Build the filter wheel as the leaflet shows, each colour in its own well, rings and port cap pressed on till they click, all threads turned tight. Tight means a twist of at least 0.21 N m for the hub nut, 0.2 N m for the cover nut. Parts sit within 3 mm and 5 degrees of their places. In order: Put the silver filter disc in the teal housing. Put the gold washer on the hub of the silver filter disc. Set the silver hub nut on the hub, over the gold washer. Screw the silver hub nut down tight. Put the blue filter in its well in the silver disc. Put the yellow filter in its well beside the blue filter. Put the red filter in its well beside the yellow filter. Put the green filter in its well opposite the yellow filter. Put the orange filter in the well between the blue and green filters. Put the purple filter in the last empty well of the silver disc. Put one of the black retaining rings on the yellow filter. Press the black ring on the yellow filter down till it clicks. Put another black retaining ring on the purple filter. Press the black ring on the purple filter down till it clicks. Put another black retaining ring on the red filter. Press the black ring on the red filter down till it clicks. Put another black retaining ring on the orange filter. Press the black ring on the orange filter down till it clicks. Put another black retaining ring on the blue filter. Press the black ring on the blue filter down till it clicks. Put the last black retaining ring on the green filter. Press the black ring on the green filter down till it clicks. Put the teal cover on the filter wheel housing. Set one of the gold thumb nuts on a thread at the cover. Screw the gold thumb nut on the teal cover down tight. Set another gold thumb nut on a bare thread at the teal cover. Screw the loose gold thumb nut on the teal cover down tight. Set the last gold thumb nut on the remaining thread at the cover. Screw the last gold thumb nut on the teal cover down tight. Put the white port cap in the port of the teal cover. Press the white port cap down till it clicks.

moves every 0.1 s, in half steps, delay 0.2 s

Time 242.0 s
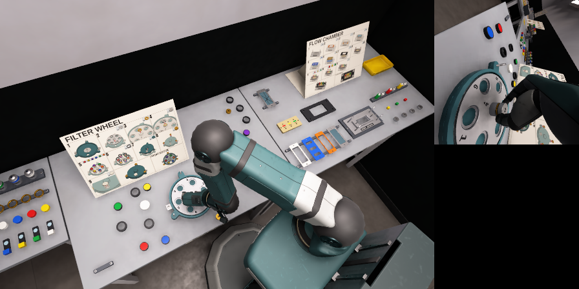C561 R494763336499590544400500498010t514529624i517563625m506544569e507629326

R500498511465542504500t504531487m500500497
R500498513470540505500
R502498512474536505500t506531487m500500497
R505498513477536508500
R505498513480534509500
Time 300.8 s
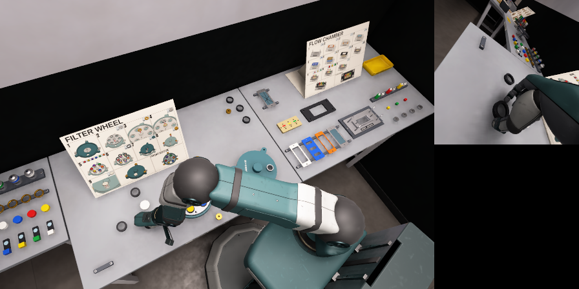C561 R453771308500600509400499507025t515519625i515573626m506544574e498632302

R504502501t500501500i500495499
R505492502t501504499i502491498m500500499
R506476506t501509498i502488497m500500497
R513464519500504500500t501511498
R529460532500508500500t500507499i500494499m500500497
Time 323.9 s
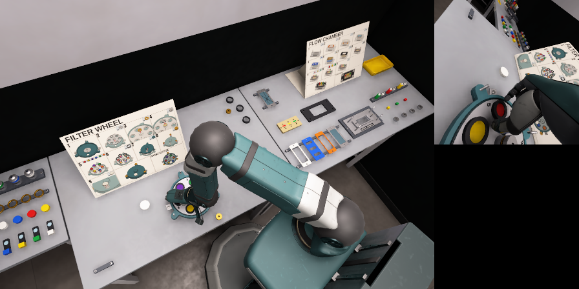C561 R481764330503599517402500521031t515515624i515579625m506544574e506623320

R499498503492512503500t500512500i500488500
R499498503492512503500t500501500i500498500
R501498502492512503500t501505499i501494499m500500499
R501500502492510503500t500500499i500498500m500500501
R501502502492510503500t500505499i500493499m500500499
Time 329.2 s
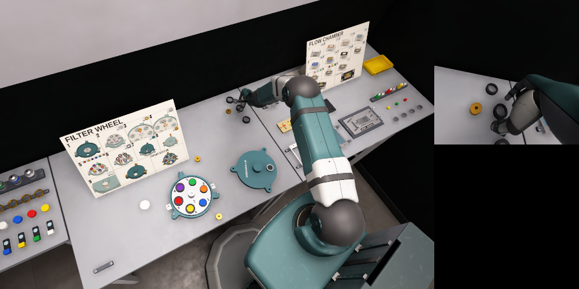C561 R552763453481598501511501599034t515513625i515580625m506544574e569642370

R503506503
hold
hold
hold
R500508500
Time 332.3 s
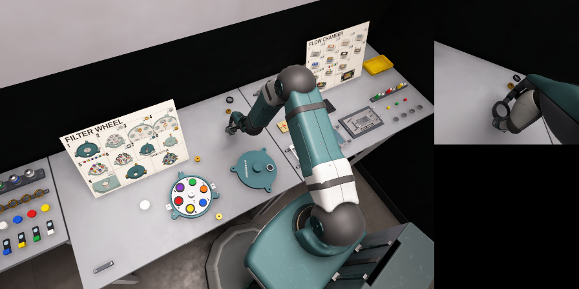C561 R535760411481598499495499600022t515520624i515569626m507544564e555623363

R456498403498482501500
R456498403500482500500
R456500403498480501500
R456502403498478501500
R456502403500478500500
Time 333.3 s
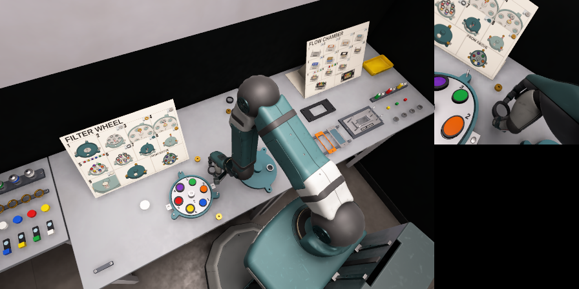C561 R514760358483598492457500590022t516520624i515569626m507545563e528622348

R477506449498486501500
R485506465498490501500t501507499i501492498
R491504482t500504500i500495499m500500501
R495502493m500500502
Rt500505499m500499503
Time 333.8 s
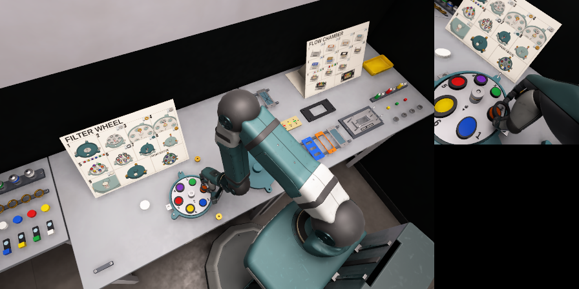C561 R508761344485598490445500583022t516519624i515569625m507545563e520624341

hold
hold
R497508503
R494514506
R496518506
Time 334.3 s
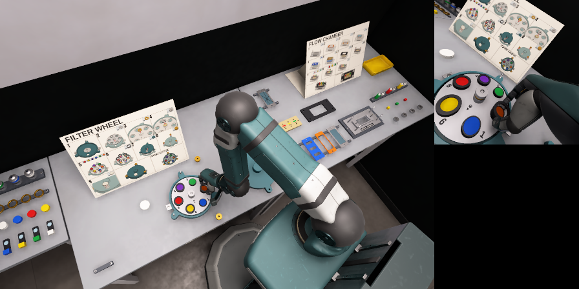C561 R507762344485598489445500583022t516519624i515569625m507544566e520625341

R499520503t500504499i501496499m500500501
R501516502t500501500i500499500
R500512500t500499500i500501500m500500499
Rt500497500i500503500m500500499
Rt500495500i500505500
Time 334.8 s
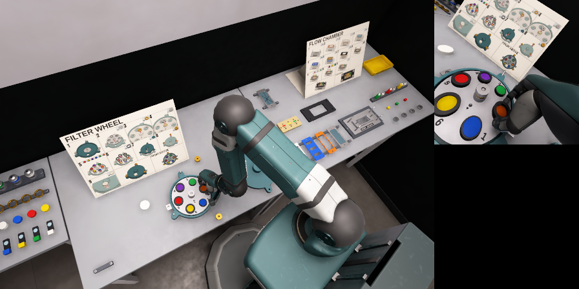C561 R507766345485598489445501583023t516518624i515569626m507544566e519630342

Rt500495500i500509500m500500504
Rt500497500i500507500m500500506
Rt500502500m500500506
Rm500500505
R500498500
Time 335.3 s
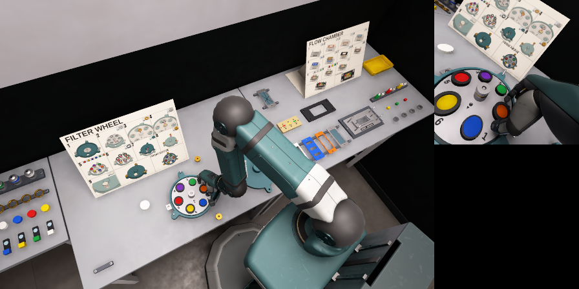C561 R506767345485598489445500583032t515513624i515578625m507543571e519630342

R500490500502498499500i500499500
R500480500502496499500
R500482500503494497500m500500501
R501490497504490494500t499506500i500494500
R499494498504488492500t499512500i500488500
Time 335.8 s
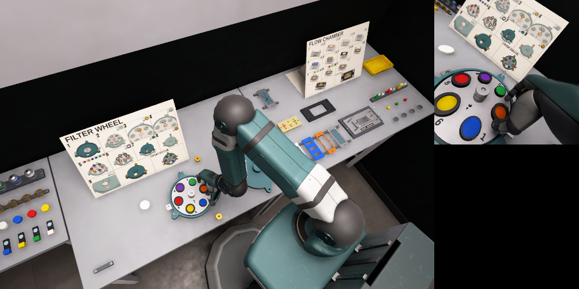C561 R507764345486599491443500582030t516516624i515578626m507543574e519627342

R499496498504488492500i501488500
R499498498504490494500t500509500i500494500
R499500498505490496500t500503500i500496500
R499500498504488494500t500498500
R499500498506488494500t501502499i501493499m500500499
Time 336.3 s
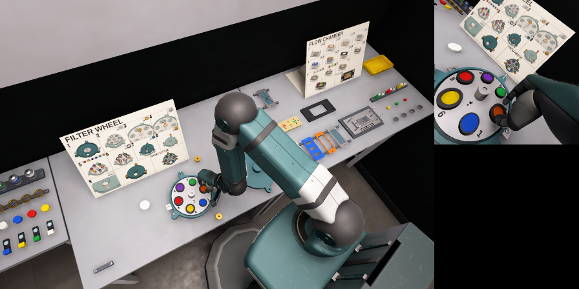C561 R507763345493600494434500575011t515528624i515566626m507543574e519625340

R499502498505488496500t500499500i500499500m499500500
R499502498505490496500t501504500i501496499
R499502498505490496500t500501500i500502500
R499504498503492497500t500501500
R499504498503494497500
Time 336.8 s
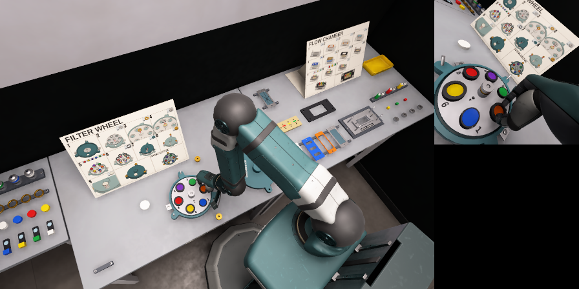C561 R507763344498600499427500568008t515529624i516561625m506543574e518624340

R499504498501494497500i499502500
R501506497
R502508499
R502512499500500500500
R502516499t500502500i500499500
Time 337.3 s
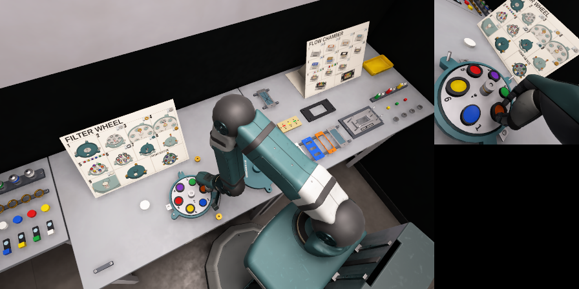C561 R507764344500600500424500565009t515530624i515563625m506543574e518625339

R502520499t501506499i501495499m500500498
R502520499m500500497
hold
Rm500500497
hold
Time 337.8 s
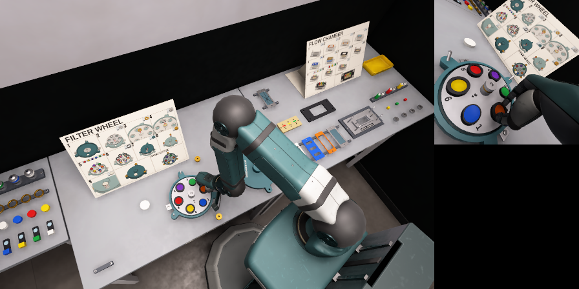C561 R507764344499600500424499565009t515529624i515563625m506544572e518626340

Rm500500497
R502518499i501496499
R502506499t500502500i500499500m500500499
R503492503t500497500i500504500m500500502
R513476523502506499500t500483501i499518501
R526466544502512499500i499518501
R539474567501518497500t500487500m500500502
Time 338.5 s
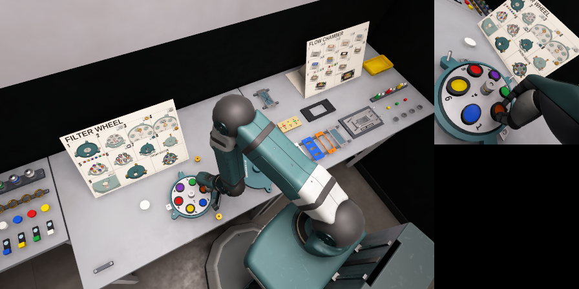C561 R507763345500600500425500566010t515529624i516564625m506544570e520623340

R547484583503522497500m500500504
R550492590503522497500
R552496592504520494500m500500502
R555498593504518494500
R555500593504516494500
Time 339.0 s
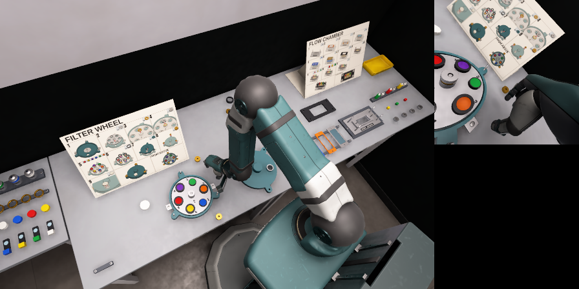C561 R520758367503600502439500579033t515514624i515580626m506544574e535617351

R555502593504514494500
R555504593504514494500
R554506591504512494500
R554506591504510494500
R554508591504508494500
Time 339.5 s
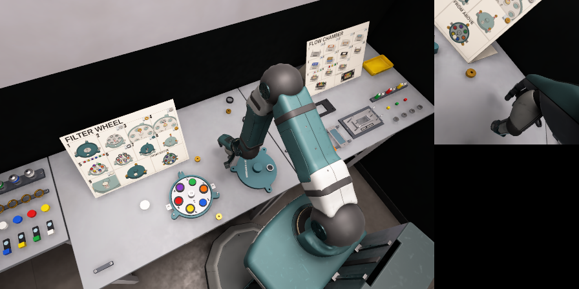C561 R534759392509600505450500587034t515513624i515580626m506544574e550618360

R554508591504508494500
R554510589504508494500
R554510589502508495500
R552510590502508495500
R550512584503508497500
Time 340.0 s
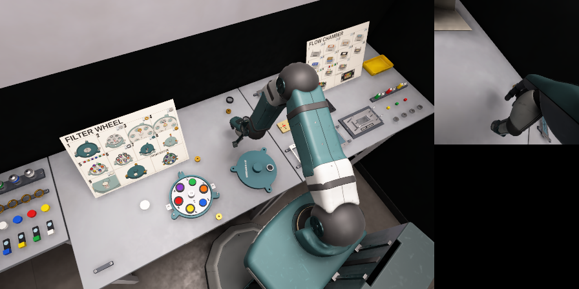C561 R548761417515599506458500591034t515513624i515580626m506544574e561624365

R544512574503506497500
R537510561501506497500
R526510544502504499500
R516510526502502499500
R509506512
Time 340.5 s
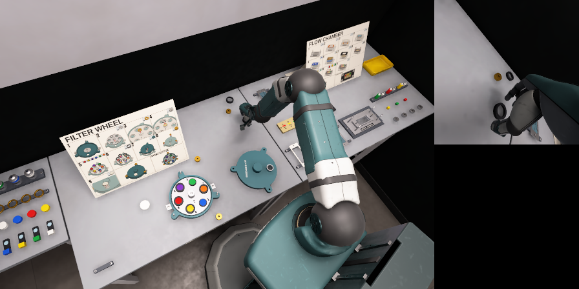C561 R558765436517598506463500593034t515513624i515580626m506544574e569633369

R504502505
hold
hold
R501508502
R499516504
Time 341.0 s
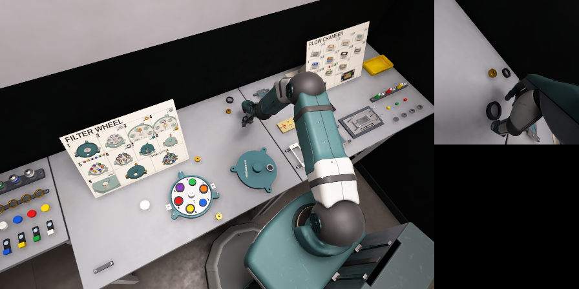C561 R560765437518598507463500593034t515513624i515580626m506544574e569634369

R499522503
R500524500t500505500i500495500
R500520500
R500514500t500505500i500495500
R500508500t500504500i500494500
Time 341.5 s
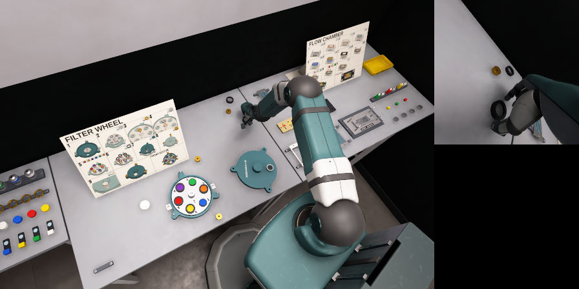C561 R560771438518598507463500593028t515517624i515576626m506544574e569639370

Rt500504500i500494500
hold
R501504497t500504500i501493499
Rt500504500i501493499
Rt500499500i501497500
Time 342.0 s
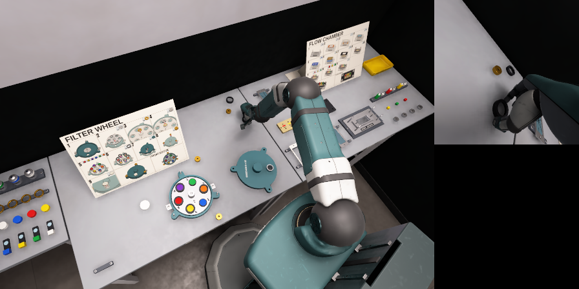C561 R559771438518598507463500593022t515521624i515573626m506544574e569640370

R501502497t500503499i500494499m500500499
R501490496t501507498i501490498m500500497
R497476491t501511498i501488497
R485466471500498500500i501490498m500500497
R475464449500494500500t501511498m500500497
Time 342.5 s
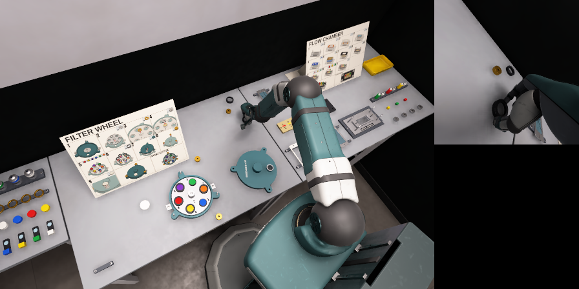C561 R559769437518598507463500593021t515521624i515570625m506544572e569637370

R466466429500490500500m500500497
R459470415500488500500m500500497
R454476408498488501500m500500497
R453480406498486501500
R453484406498484501500m500500497
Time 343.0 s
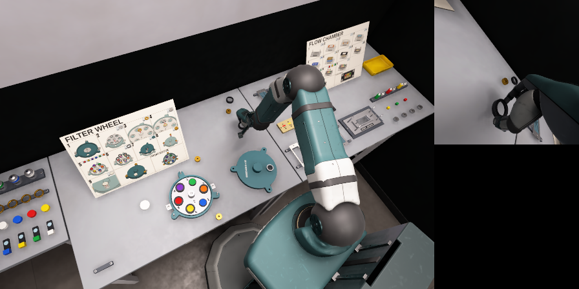C561 R548760415517598509454500589020t515522624i515570625m506544567e562623365

R453486404498484501500
R450486403498482501500
R450488403500480500500m500501498
R450490403500480500500
R450492403498480501500
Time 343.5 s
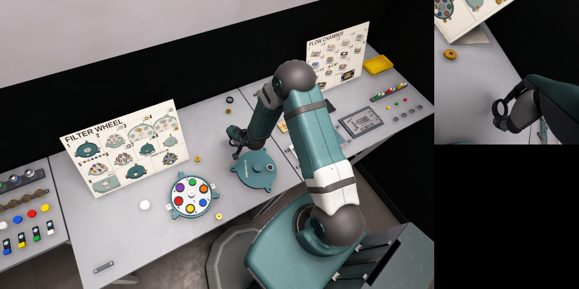C561 R536756389515598512440500580020t516522624i515570625m506544564e551616359

R450494403498478501500
R450496403500476500500
R450498403500474500500
R451500401498472501500
R451500401498470501500
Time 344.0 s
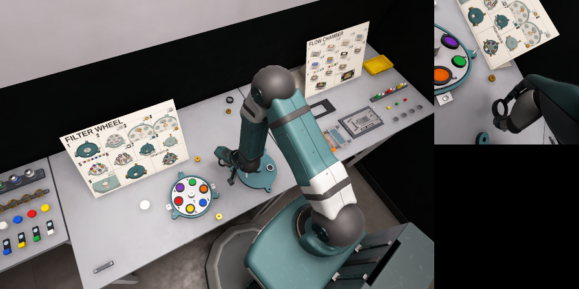C561 R523754363512598515423500564021t516522624i515570625m506545563e536614350

R449504401500468500500
R450508403498468501500
R453512404498468501500
R459518417498472501500
R467524433498478501500
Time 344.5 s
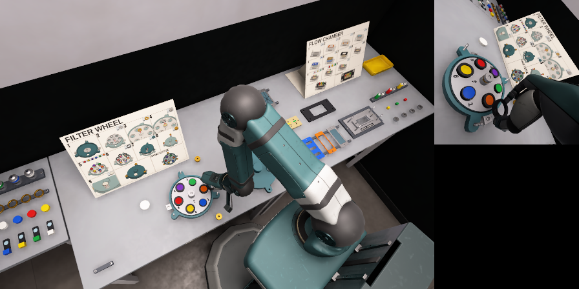C561 R512756340508598518409500541021t516522624i515570625m506545563e518618336

R477526455498484501500
R487524475
R493514488501496502500
R498504494501498502500
hold
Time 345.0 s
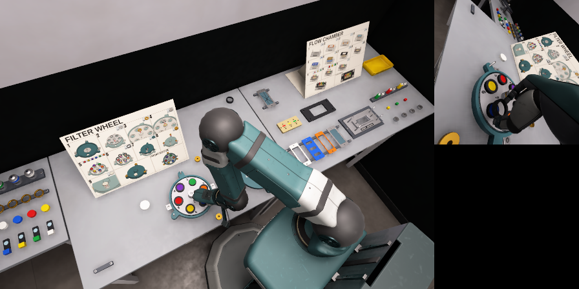C561 R507761329506598518404500529021t516522624i515570625m506545563e510625328

hold
R499508503
R498516505
R498520505500502500500
R501520502t500508499i501492499
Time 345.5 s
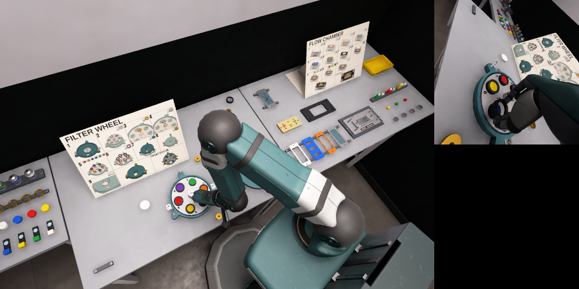C561 R506764330505598518404500529021t516522624i515570625m506545563e510626329

R501516502t500503500i500497500
R500512500t500499500i500501500
Rt500497500i500503500
Rt500495500i500505500
Rt500494500i500507500m500499505
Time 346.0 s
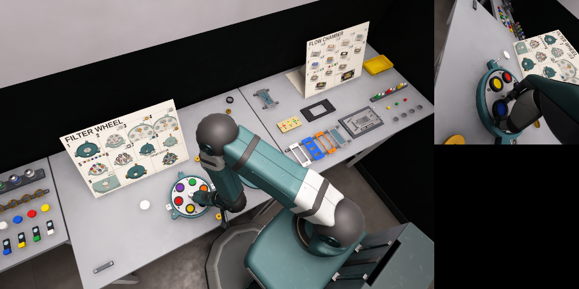C561 R506767330505598518405500530023t515520624i514572625m506545563e509630329

Rt500493500i500505500m500498507
Rt501493501m500498508
Rt501492501i501500500m500500506
R502498499m500501504
R500490500498502501500m500501503
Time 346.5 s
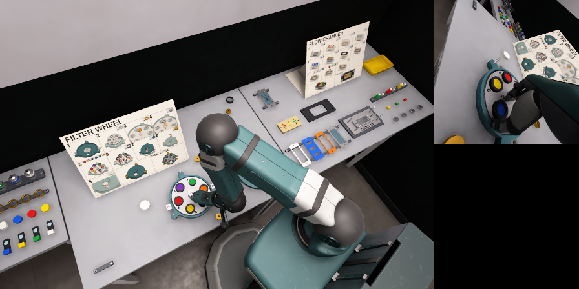C561 R506767330505598518405500530032t515513625i515578626m506543572e509630329

R500482500498504501500t500502500
R500484500496506501500t500504500
R501490502494510502500t500507500i500494500
R501492502492510503500t500512500i500488500
R500496500492512503500t500512500i500488500
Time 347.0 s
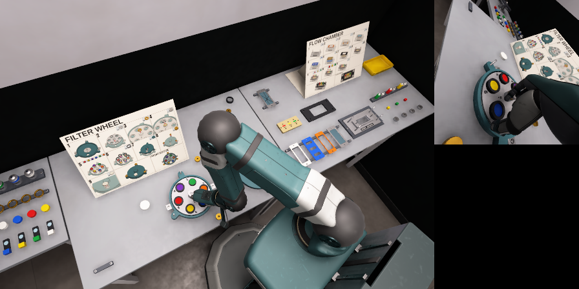C561 R506763330505599514407500536028t516516625i515575626m506543574e510626329

R500498500492512503500t500512500i500494500
R501500502492512503500t500505500i500496500
R501500502492510503500t500500499
R500502500492510503500t500503499i501493499m500500499
R500502500493510505500t499502500i499499500m500500501
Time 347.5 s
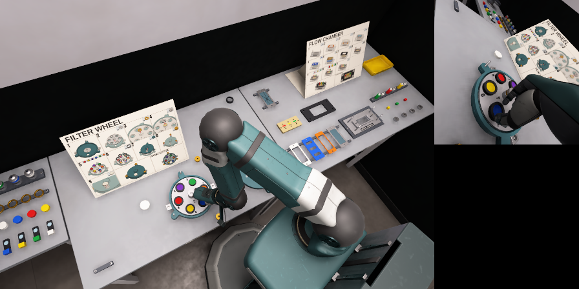C561 R506763330504600507410500544012t516528625i516565626m506543574e511625330

R501502502495510504500i499500500m500500501
R503502501495510504500i499502500m500500501
R502502499494508502500
R500504500496506501500
R500504500499504503500
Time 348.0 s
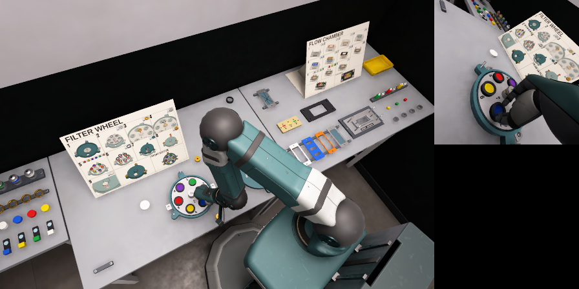C561 R506764329501600501415500553009t515529625i515564625m506543575e511626331

R500506500498504501500
R500508500i500501500
R500512500500500500500
R500516500
R500518500
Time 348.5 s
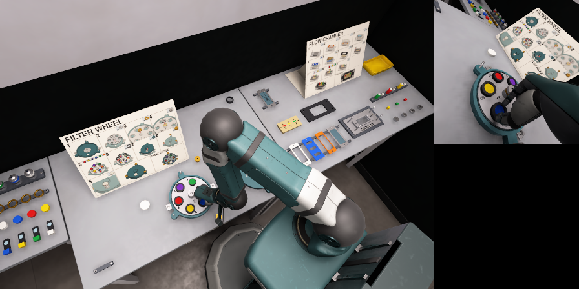C561 R506764329500600500416500555009t515529625i515563625m506543575e511627331

R500520500t501501499i500502501
hold
hold
R502520499
Rt501506499i500498500m500500498
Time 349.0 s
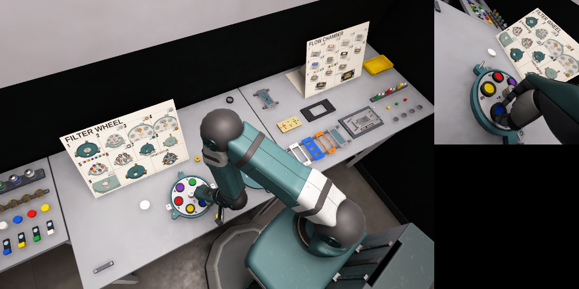C561 R506765330499600500416499555010t515528624i516562625m506543575e511628331

R502518499t501508499i500497499
R502506499t501504500i500501500
R503492503499500498500t501499500i500505500
R507478525499508498500t501485500i500517501m500500501
R512468551498518501500t500483500i499517501
R519474576499526503500t500487500
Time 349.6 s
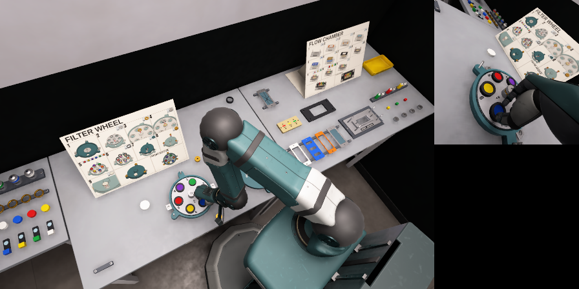C561 R507761333500600500419500558020t515522624i515572625m506544574e513625332

R525484593498530501500i500505500
R526492601498532501500
R527494605499532503500
R529496604499532503500
R529498604497530503500
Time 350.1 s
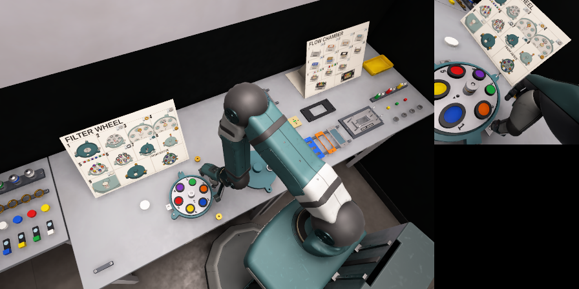C561 R513758359497600498439500579034t515513624i515580625m506544574e527618345

R529500604499528503500
R529500604499526504500
R531502604499526504500
R531504604499526504500
R530504602499524504500
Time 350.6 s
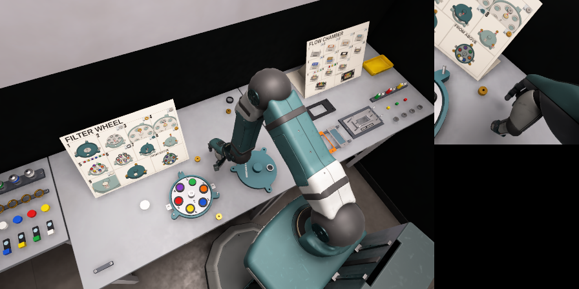C561 R519758384493600497459500591034t515513624i515580625m506544574e541618355

R529504602499522504500
R529504602499522504500
R530504602499520504500
R530506602499518504500
R530506602499518504500
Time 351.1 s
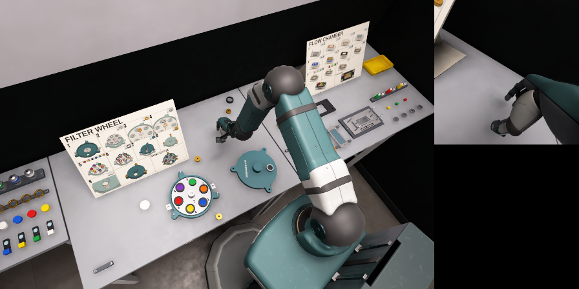C561 R526759412488599497480500598034t515513624i515580625m506544574e551623362

R528506601501518504500
R528508601501516504500
R528508601501514504500
R528508601501514504500
R527510599501514504500
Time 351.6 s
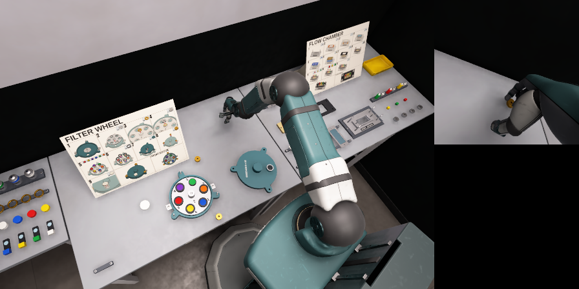C561 R533761440484599499495501600034t515513624i515580625m506544574e558635367

R528510594501512504500
R523510581503508501500
R520510567503506501500
R513510548
R509508531502502499500
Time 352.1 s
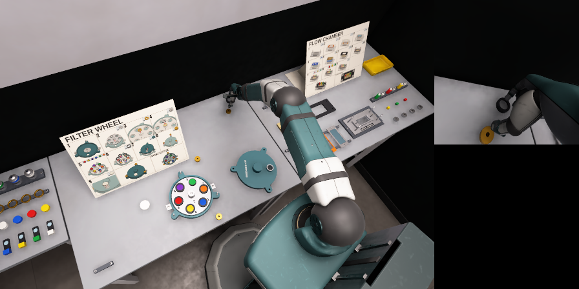C561 R539764463481598500505501600034t515513624i515580625m506544574e563654370

R505504515
R502502506
hold
hold
hold
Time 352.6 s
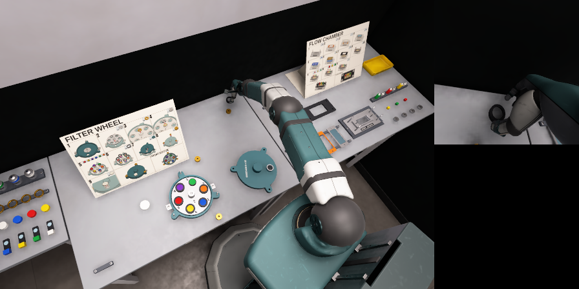C561 R540765468481598501506500600034t515513624i515580625m506544574e564660369

R500508500
R498518501
R499522503
R500524500t500506500i500495500
R500520500
R500516500i500495500
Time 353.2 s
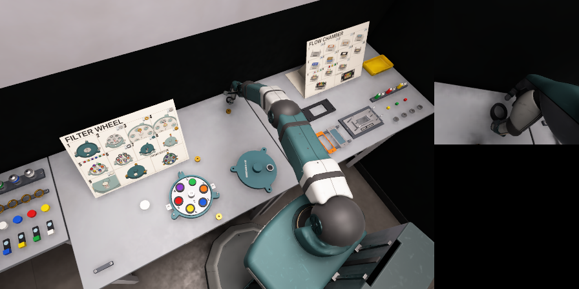C561 R540770468481598501506500600032t515514624i515579626m506544574e565666368

Rt500504500i500495500
Rt500503500i500495500
R500504500t500504500i500495500
Rt500504500i500494500
Ri500494500
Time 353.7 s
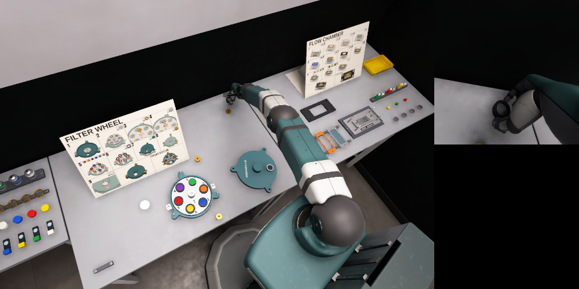C561 R540771468481598501506500600023t516520624i515573626m506544574e565669368

Rt500501500i500497500
R499502498t500505499i501494498m500500499
R498490494t500509498i501490497m500500497
R496476489t500511498i501489497
R487468469500498500500t501510498i501491498m500500497
R478468444500494500500t500506499i500495499m500500497
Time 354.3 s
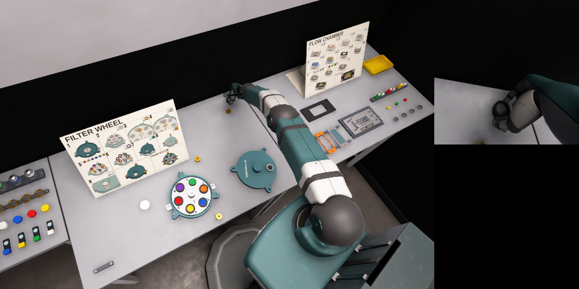C561 R540769467481598501506500600021t515521624i515570625m506544572e564664369

R470472424500492500500m500500497
R465480409498492501500m500500497
R462484401498490501500t501508499i501493499m500500497
R459488400497488499500t501509499i501492499m500500497
R457490399497488499500t501510498i502490498m500500497
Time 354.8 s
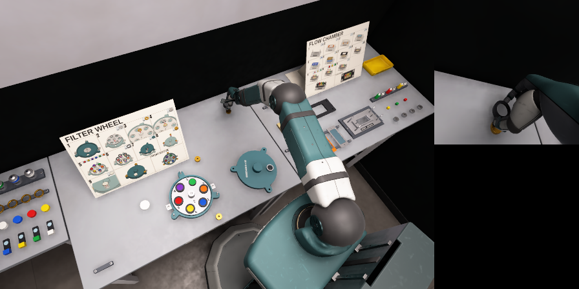C561 R533763449481598501500499600021t515521624i515570625m507544568e559639368

R457492399498488501500t501510498i502489498m500500497
R457494399498486501500m500501498
R457496399498486501500i501489498m500501498
R458496401500484500500
R457498399500484500500
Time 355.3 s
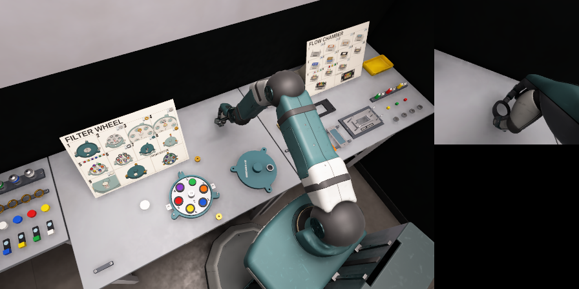C561 R522760421481598498488499599021t515521624i516570625m507544564e550627363

R457498399498484501500
R455498399497482499500
R457500399497480499500
R457500399498480501500
R457502399498480501500
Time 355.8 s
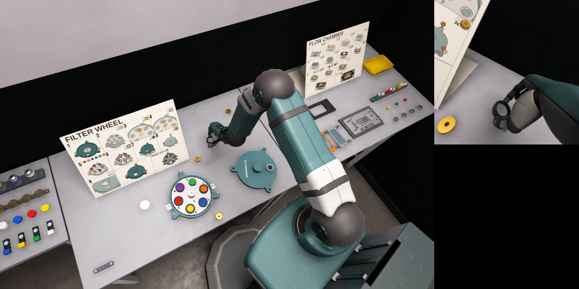C561 R512759394482598495473500596021t515521624i515570625m507545563e539621356

R457502399498478501500
R457504399500478500500
R458504402500478500500
R464504413498480501500
R470506428498482501500
